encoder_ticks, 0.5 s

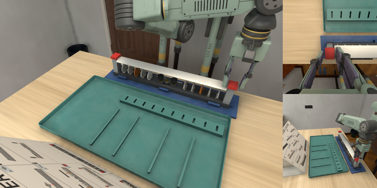R joints 12 113 -69 112 -61 99 101, 479 309 116, 0 0 -100, 11 -99 0, 36. Torso joints 578. Base. Camera 1009 312 468, -61 -42 -67, -55 83 -2
2185,3331,1264,3328,1358,3179,3193,36,578,0,0,2048

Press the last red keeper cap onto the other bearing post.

2176,3358,1305,3273,1390,3227,3179,36,579,0,0,2048
